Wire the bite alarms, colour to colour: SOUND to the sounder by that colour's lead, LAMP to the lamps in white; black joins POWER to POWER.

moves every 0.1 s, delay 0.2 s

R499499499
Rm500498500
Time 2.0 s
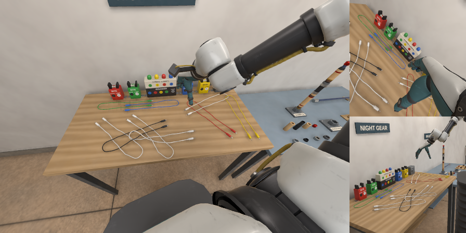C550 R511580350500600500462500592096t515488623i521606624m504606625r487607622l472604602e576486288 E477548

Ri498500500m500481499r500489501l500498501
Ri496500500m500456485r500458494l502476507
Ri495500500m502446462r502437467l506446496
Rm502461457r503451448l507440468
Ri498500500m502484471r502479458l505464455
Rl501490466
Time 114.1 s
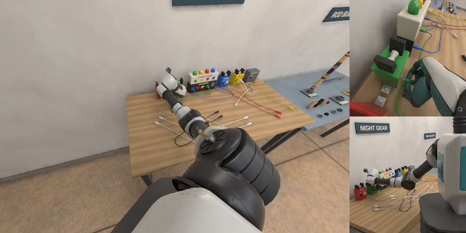C550 R507644427478591536595512528001t516535605i519557608m507545562r490543556l478542551e520601326 E449549

R499498501503503501500t504520488i504481487l500500501
R498498503503504501500t504522486i504480485
R497498505502505501500t505523486i504478485r500501500
R496497507500505500500r500501499l500500499
R496497507499506500500
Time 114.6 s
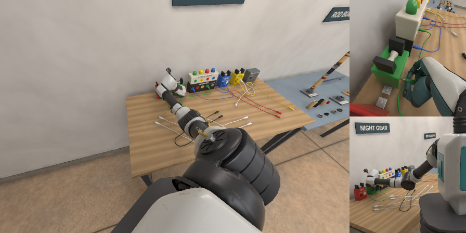C550 R507644428479590539596512525000t516536605i519556607m507545563r489542557l478542552e519602326 E449549

R496497508499505500500t506523485
R495497509
R495497510
hold
hold
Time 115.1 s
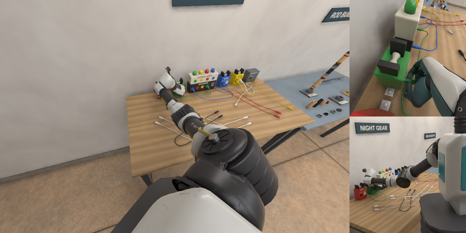C550 R506644431482590539598512517000t513536605i519556608m507545563r490543556l478542551e511597330 E449549

hold
R495497509
R494497510t508521486i505479484
R494497510
hold
hold
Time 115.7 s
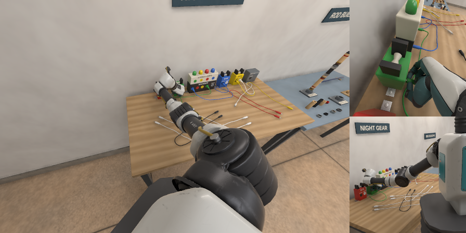C549 R506645432482590539598512517000t511537604i519556607m507545563r490543556l478542551e509595331 E449549

R495496506
R496496504
R497496501
R497496499
hold
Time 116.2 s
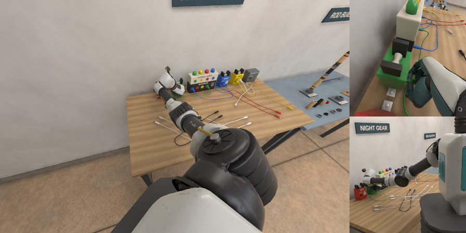C550 R506644432482590539598512517000t510538604i519556607m507545563r490543556l478542551e509595331 E449549

hold
hold
R497496498
R498496496
R498496496
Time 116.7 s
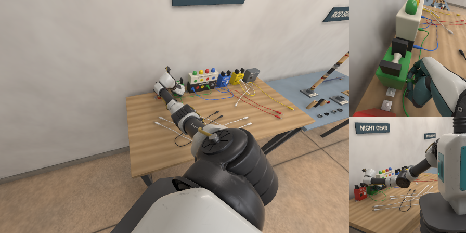C550 R506644430482590539598512517000t511537604i519556608m507545563r490543556l478542551e511597329 E449549

hold
hold
R499497496
hold
R499497496
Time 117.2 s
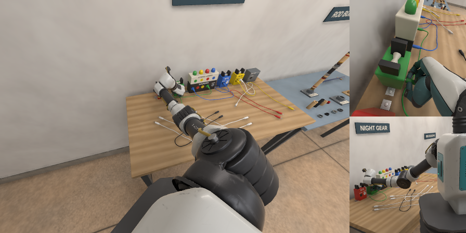C550 R506644429482590539598512517000t513537605i519556608m507545563r490543556l478542551e513598327 E449549

hold
hold
R500497496
hold
hold
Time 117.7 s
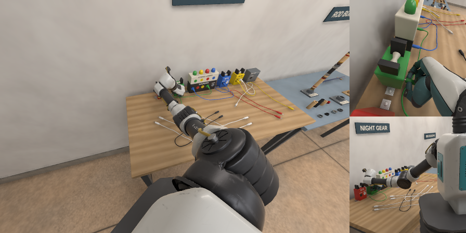C550 R506644429481590539598513518000t513537605i519556608m507545563r490543556l478542551e513598327 E449549

hold
R499497498501498500500
R498497500501497500500
R498497502501499500500
R497497504500502500500
R496496506500503500500
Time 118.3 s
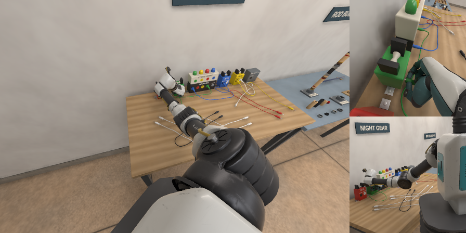C550 R506644429481590539597512520000t513537605i519556608m507545563r490543556l478542551e514599327 E449549

R495496507500503500500
R494496508t507521487m500500499
R494496508
Rt510520487
hold
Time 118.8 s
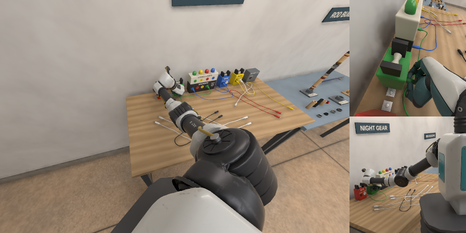C550 R506644431483591539598512515000t510538604i519556608m507545563r490543556l478542551e509594330 E449549

hold
R498497502500500500500
R501498498t508516492i504483489
R501498497t502506498i501493497
Rt499499499i500501500
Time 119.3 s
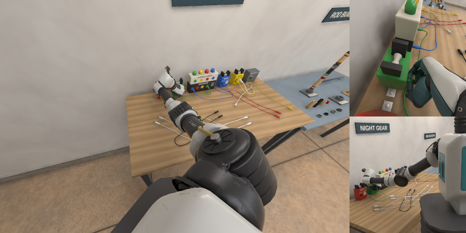C550 R506644431483591539598512514000t511537604i519556608m507545562r490543556l478542551e508594331 E449549

Rt499497499i500503500
Rt500495500i500504500
Rt504491502i499508500m500499505r500498504l501498504
Rt506494502i499508499m500498507r500499503l501499503
Rt506497502i499504500m500498508r500498506l501498505
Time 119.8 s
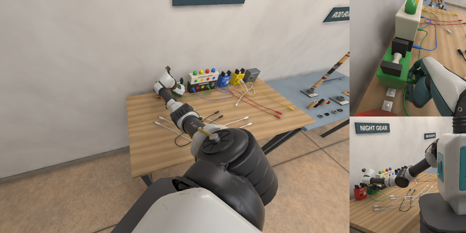C550 R506644430483591539598512515005t510533604i518561608m507545562r490543556l478542551e511596329 E449549

Rm499500506r500499504l500500503
Ri500499500m499501505r500500504l500500503
Rt501500500i500499500m500500503r500500502
Rm500501503r500500502l501500502
Rr500500502
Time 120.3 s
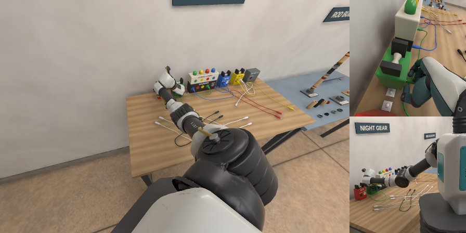C550 R506644430483591539598512515012t516528606i517566608m506543573r490541563l478540557e511596329 E449549

Rr500500502
R501498497500497500500t501501500r500499501l500499501
R502498495499492500500
R504498492499489500500
R504498490499489500500
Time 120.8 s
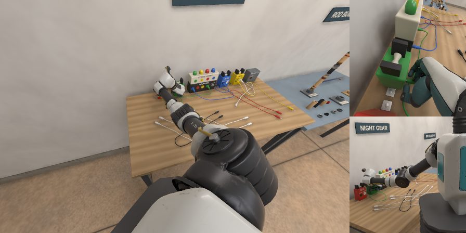C550 R507644430482591538598512517012t517528606i517566608m506544574r490540566l478539559e511596329 E449549

R503497490500492500500
R501497494500496500500
Rm500500499
hold
R500498498t500504500i501495500
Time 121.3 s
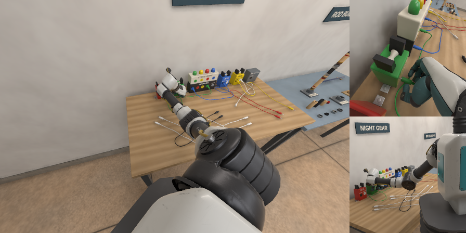C550 R507644427478591534595512529011t517529606i517566608m506544575r490540566l478539559e520602325 E449549

Rt500504500
Rt500504500i501495500
Ri500495500
Ri500495500
Rt500502500i500495500
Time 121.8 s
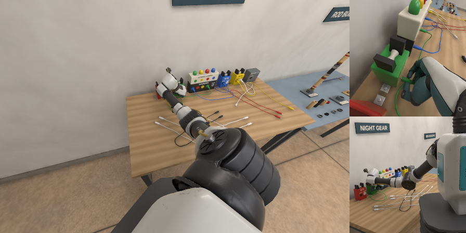C550 R507644426478591534595512529004t518533606i518560608m506544574r490540566l478539559e521602325 E449549

Rt500501500i500500499
Rt501502498i501496497
Rt501507496i502492495m500500497r500500497l501501497
Rt501510494i502489494
Rm500500497r500500497
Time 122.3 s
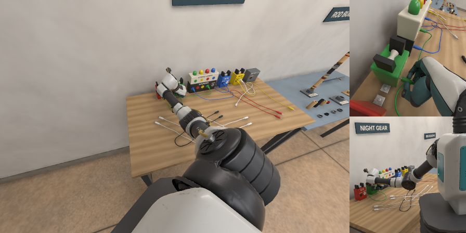C550 R507644426478591534595512529001t518534606i519557607m506544574r490540566l478539559e521602325 E449549

Rt501511495i502489494m500500497r500500497l501500498
Rm500500497l500500498
Rm500500497r500500497l500500498
Rm500500497r500501497l500500498
R500498499t501513493i503486492m500500497l500501498
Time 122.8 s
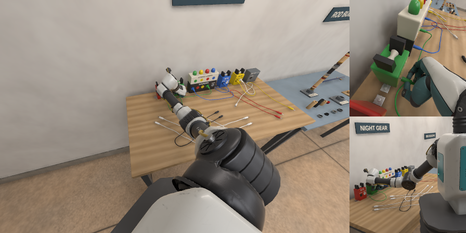C550 R507644426478591534595512529000t518535606i519556608m506544568r490540561l479540555e521602325 E449549

R499498500500503500500t502520487i504480486m500500497r500501498l500501498
R498498501499505500500t503522486i505479484r500501498
R497498503499506500500t503523485i505478483m500501498l500501498
R496497505499505499500i505477483r500501499
R496497507499505499500r500501499
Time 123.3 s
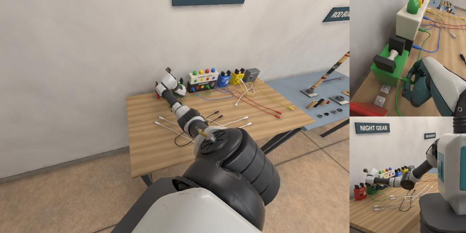C550 R507644427479592534596512525000t517535606i519556608m506544564r490541557l478541552e519601326 E449549

R496497508499504500500
R495497509
R495497509
hold
R496498505
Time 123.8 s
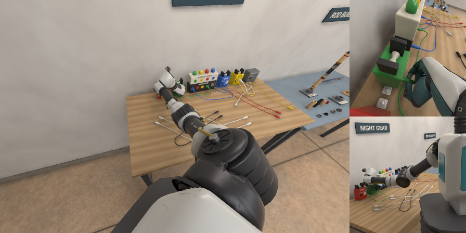C550 R506644430482592534597512519000t514536605i519556608m506545563r490542556l478542551e512596330 E449549

R496498505501500500500
hold
hold
R499498502t504512494i503487493
R500498499t501500500i500499500
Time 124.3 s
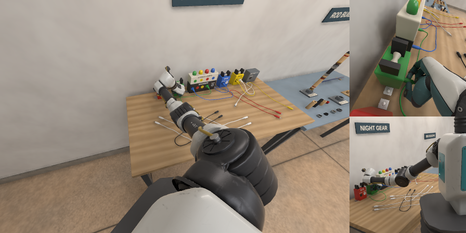C550 R506644430483592534598512518000t514536605i518556608m506545563r490542556l478542551e510595331 E449549

R501498499500500500500t500498500i500502500
R499498498t500496501i500504500
R499494495t501491500i499509499m500499503r500499502l500499501
R498488490500499500500t503491501i499509499m500499507r500497503l501497503
R497483479501497500500t503497500i499505499m500498507r500499506l501498505
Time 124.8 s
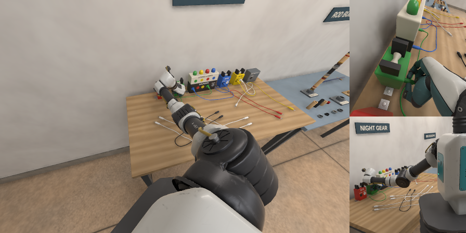C550 R507644429482592534598512518005t514533606i518560609m506545563r490542556l478542551e512596329 E449549

R495482468500494499500m500500506r500499504
R491484458500489498500t501502500i500499500m500500504r500500503l500500502
R486487452500484497500m500500503r500500502l500501503
R481491446501478497500m500500502r500500502
R478494442502473496500r500500502l500500502
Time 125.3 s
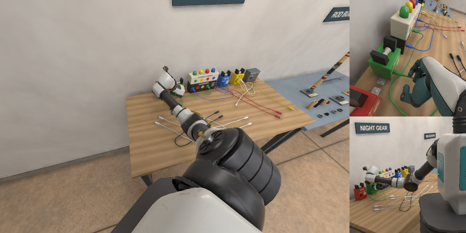C550 R504637416481592533595510528012t517528606i517566608m506543573r490540562l478539556e523605323 E449549

R475497438502469496500r500500502l500500501
R473500435502467497500
R473504434502467498500r500500501l501500501
R474507435503468499500
R475510440502473500500l500499501
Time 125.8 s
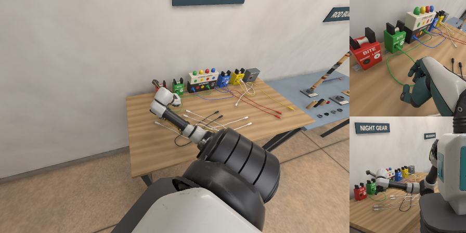C550 R492636388472593526573503568011t517528606i517566608m506543574r490540565l478540559e541616307 E449549

R477512446502478500500
R482513459501486500500
R488512472501493500500
R493508485
hold
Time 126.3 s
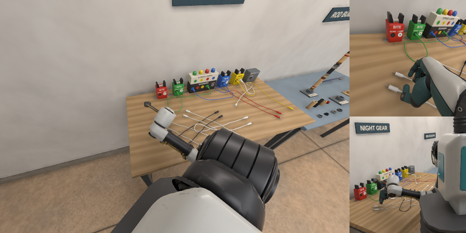C550 R482641364466592518545500589012t517528606i517566608m506543574r490540566l478539560e545625285 E449549

hold
hold
hold
hold
hold
R498499500
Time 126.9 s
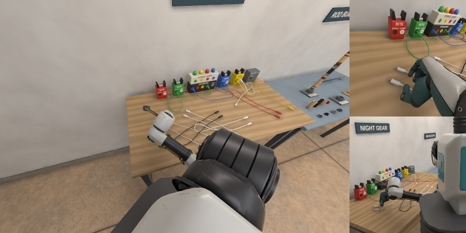C550 R481643361465592517544500590011t517528606i517566608m506543574r490540566l478539560e544627279 E449549

hold
R498499500
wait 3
R494503501
R489509504
R485517505
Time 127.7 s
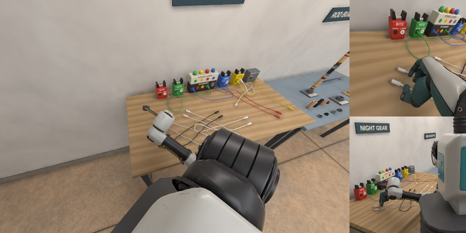C550 R481643361465592517544500590011t517528606i517566608m506543574r490540566l478539560e543627279 E449549

R486522505500501500500
R489521504
R493516502
R497508501
hold
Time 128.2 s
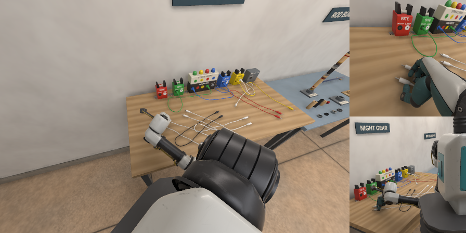C550 R476652364465592517545500589011t517528606i517566608m506543574r490540566l478539560e536629277 E449549

hold
Rt500505500i500495500
hold
Ri501495500
Ri501495500
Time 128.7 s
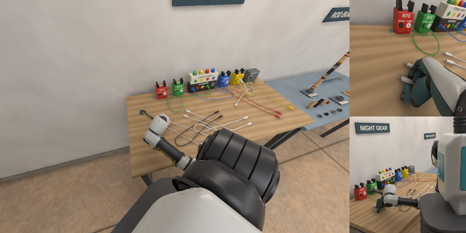C550 R475654364465592518545500589010t517529606i517565608m506543574r490540566l478539560e535629277 E449549

Ri501495500
Rt500502500i500495500
Rt500498500i500499500
Rt500503498i500496497m500500499r500500499l501500499
Rt501508496i502493495m500500497r500500497l501500497
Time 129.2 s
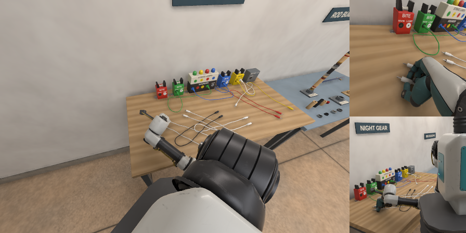C550 R475654364465592518545500589002t518533606i519558608m506543574r490540566l478539560e535629277 E449549

Rt501511495i502491495
Rt501508497i501493497m500500497r500500497l501500497
Rt500505498i500495498m500500497r500500497l501501497
Rt500504499i500496499m500500497
Rm500500497r500500497l500500498
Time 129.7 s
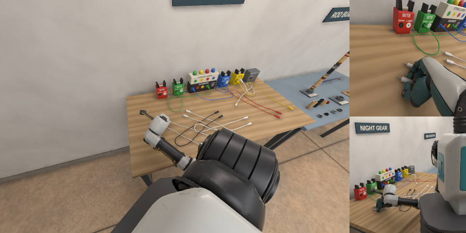C550 R475654364465592517545500589000t518535605i519556607m506543571r491540562l479539557e535629277 E449549

Rm500500497l500500498
Rm500500497r499501497l500500498
R500494502
R502484506500502500500t501504498i501495497m500501498l500501499
R506473517499508501500
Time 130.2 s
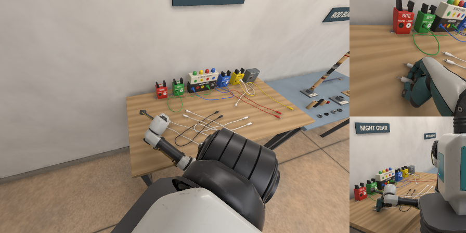C550 R475654364465592518545500589000t517535606i518557608m507544566r491540558l479540553e535629277 E449549

R511467530498517501500m500501498r500502499l500501499
R515469543497525502500
R516479549496532503500
R517488552496535504500r500501499l500501499
R517494555497536504500t500505498i501494497
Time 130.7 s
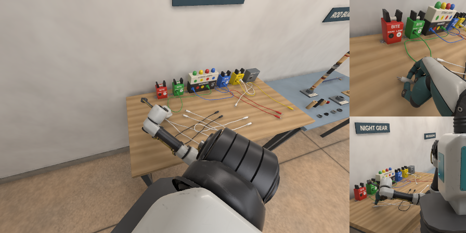C550 R479643375467592522561503579001t518535606i519557608m507545563r490542556l478541551e533626290 E449549

R516498556498533504500t500506497i501493496
R513504555499527503500t501507497i502492496
R508507545499517502500t501509496i502491495
R504507533500509501500t502510495i502490494
R500505517
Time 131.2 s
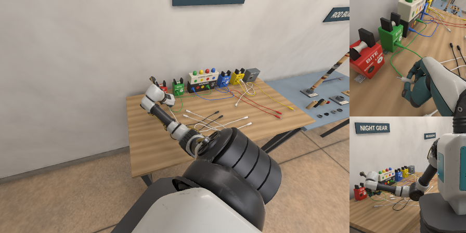C550 R487641401476591533592512536001t517535606i519556607m507545563r490543556l478542551e519615311 E449549

R500502506t502512494i502489494
Rt501508497i502492497
Rt500505498i500495498
hold
hold
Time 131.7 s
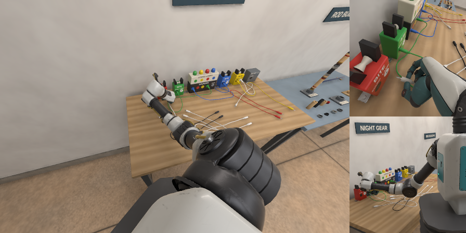C550 R488644411478591534595513529001t518535606i521556608m507545563r490543556l478542551e513610316 E449549

Rt501505498
R500498498
hold
hold
R499498504499503500500
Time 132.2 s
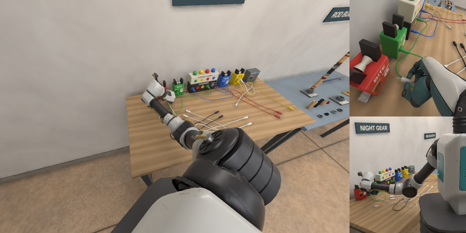C550 R488644410478591534595512529001t517535606i518556608m507545563r490543556l478542551e514610316 E449549

R497497509499505499500
R495497513499505499500
R495497513500503500500
R497497512
R498497508
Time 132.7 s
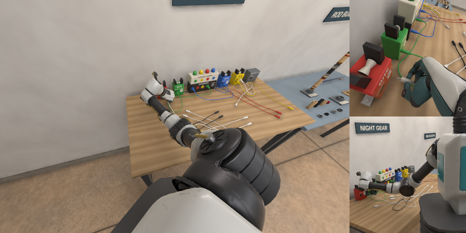C550 R487644413480592534596512525001t518534606i518556608m507545563r490543556l478542551e509607319 E449549

R499498505
R499498504
R499497503
hold
Rt501506498i501494497
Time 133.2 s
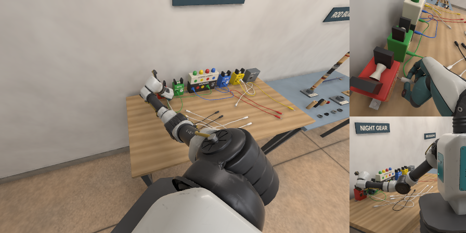C550 R486644418480592534596513523001t517534606i518556608m507545563r490543556l478542551e505603322 E449549

Rt502507497i502493496
Rt502508496i502492495
Rt503514493i503487492m500500501r500500501l500500501
R499498500501501500500t503521488i503481486
R499498502501502500500t504523485i505479484
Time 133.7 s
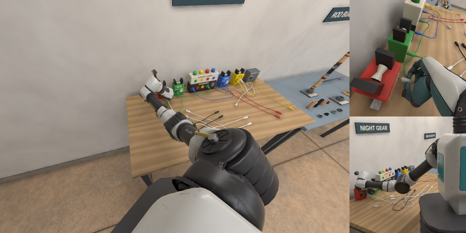C550 R486644419480592534596512523001t517535606i519556608m507545563r490543556l478542551e504602322 E449549

R498498504500503500500t504523485i505478484
R497497506499505500500t504523485m500500499r499500499
R496496508499506500500l501500499
R496497507499505500500i505478483
R496496508
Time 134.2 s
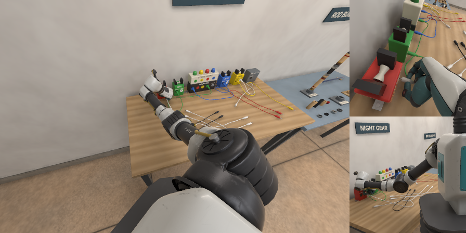C550 R485644420481592535597512520000t517535606i519556608m507545563r490543556l478542551e501599324 E449549

R496496508
R497496508
hold
hold
hold
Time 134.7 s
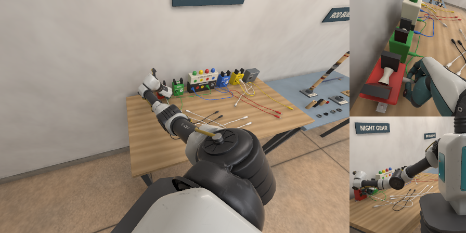C550 R484644422483592535598512515000t515536606i519556608m507545563r490542556l478542551e496594327 E449549

R499497501500500500500t503512494i503487493
R500498498t499500500i500499500
R500498498t500498500i500502500
R500498497t500496501i500504500
R500494496t501492500i499509499m500499503r500499502l500499501
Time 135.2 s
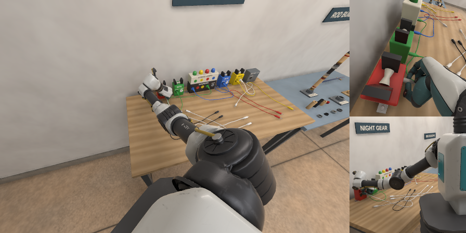C550 R485644422483592535598512515001t514535606i518557609m507545563r490542556l478542551e497595326 E449549

R502489492500499500500t502492500i499509499m500499507r500498506l501497503
R504484483501498500500t502497500i499505500m500498507r500499505l500499504
R506483474500495500500m500500506l500499503
R506483466500491499500t501502500i500499500m500500505r500500502l501499505
R506484462501486499500t501501500r500500502l501499504
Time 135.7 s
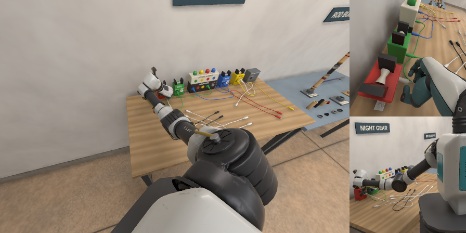C550 R486640418482592535598512517013t516527606i517567608m507543570r490541561l478540554e501599323 E449549

R506487458502481498500r500500502l501500504
R507490455502477497500r500500502l500500502
R506492449502472496500r500500502
R506493444503469496500r500500502
R504495440503467496500
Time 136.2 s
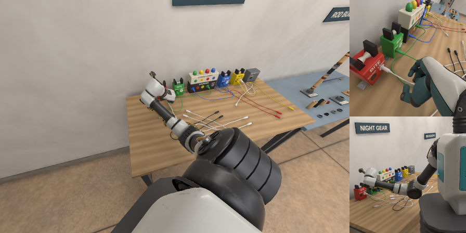C550 R488635399476592531590509543011t517529606i517566608m507543574r490541564l478539559e520614313 E449549

R504497440503467496500r500499501
R504499442502470497500
R503499448502475498500
R502499459501483500500
R501499472501491501500
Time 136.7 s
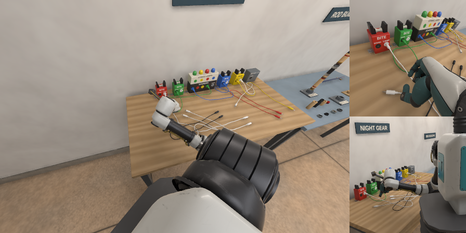C550 R490633372468592522558501582011t517529606i517566608m507543574r490540566l478539560e549619298 E449549

R500500486500496501500
R499500495
hold
hold
hold
